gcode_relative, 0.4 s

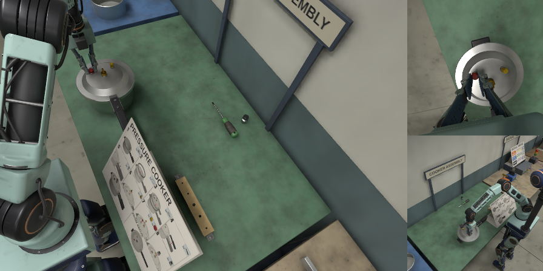R 283 508 1031, -1 1 -100, 100 0 -1, 17. Base. Camera 246 -271 1767, 32 39 -86, 86 -49 10

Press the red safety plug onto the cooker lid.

G91 G1 X-0.1 Y0.2 Z-7.7 A0.0 B0.0 C0.0 S0.0
